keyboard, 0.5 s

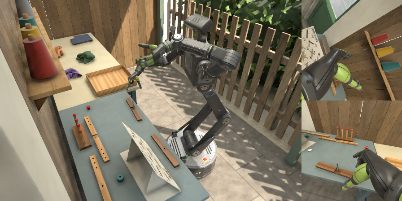R -160 1000 1487, 8 84 -54, -92 -15 -37, 72, tips 15 -12 123, 15 106 124, 6 44 74, -10 40 66, -21 39 60. L -73 503 1076, -99 2 11, 10 -33 94, 96, tips 15 12 123, 21 -106 124, 4 -106 125, -13 -107 122, -28 -104 102. Base. Camera 1151, -2 60 80, 100 2 0

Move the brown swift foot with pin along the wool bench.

R> d15 f16 w3 i2 l7
